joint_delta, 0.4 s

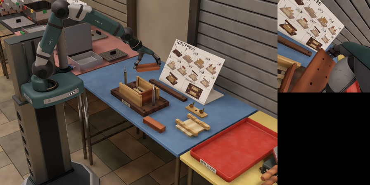R joints -63 17 105 21 -8, 312 514 1092, 9 -2 -100, 35 94 1, 96, tips 16 -26 116, 21 115 118, 4 114 123. Torso joints 653. Base. Camera 1694 -597 1965, -69 52 -51, 61 79 -1

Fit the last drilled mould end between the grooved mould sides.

Rt497502501i500492503m500485503 B370500497
